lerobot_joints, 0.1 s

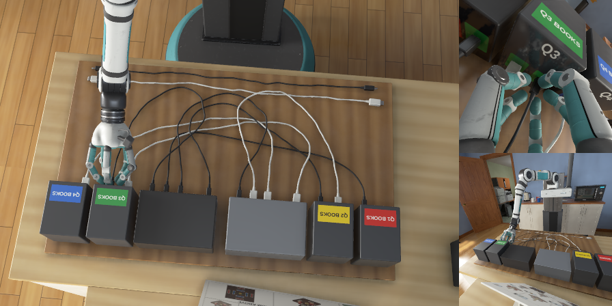R joints 33 79 81 -43 -44 124, 721 -292 59, 87 0 -50, -16 -95 -27, 26, tips 0 -24 145, 19 -6 144, 12 16 144, -12 16 144, -20 -6 144. Torso joints 852. Base. Camera 1074 30 1412, -31 -2 -95, -7 100 0
{"j1.pos": 33.4, "j2.pos": 78.9, "j3.pos": 80.9, "j4.pos": -43.0, "j5.pos": -44.0, "j6.pos": 123.7, "grip.pos": 17, "thumb_x.pos": 0.0, "thumb_y.pos": -24.2, "thumb_z.pos": 145.0, "index_x.pos": 19.2, "index_y.pos": -6.3, "index_z.pos": 144.1, "middle_x.pos": 11.7, "middle_y.pos": 16.3, "middle_z.pos": 143.8, "ring_x.pos": -11.6, "ring_y.pos": 15.7, "ring_z.pos": 143.7, "little_x.pos": -20.1, "little_y.pos": -5.9, "little_z.pos": 144.0, "t1.pos": 851.8, "forward.pos": 0.0, "left.pos": 0.0, "turn_left.pos": 0.0}

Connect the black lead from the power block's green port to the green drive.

{"j1.pos": 33.6, "j2.pos": 78.6, "j3.pos": 81.7, "j4.pos": -43.0, "j5.pos": -44.6, "j6.pos": 123.3, "grip.pos": 34, "thumb_x.pos": 0.0, "thumb_y.pos": -34.2, "thumb_z.pos": 147.0, "index_x.pos": 32.2, "index_y.pos": -10.3, "index_z.pos": 147.1, "middle_x.pos": 19.7, "middle_y.pos": 27.3, "middle_z.pos": 146.8, "ring_x.pos": -22.0, "ring_y.pos": 29.7, "ring_z.pos": 146.8, "little_x.pos": -34.5, "little_y.pos": -11.7, "little_z.pos": 146.2, "t1.pos": 851.8, "forward.pos": 0.0, "left.pos": 0.0, "turn_left.pos": 0.0}
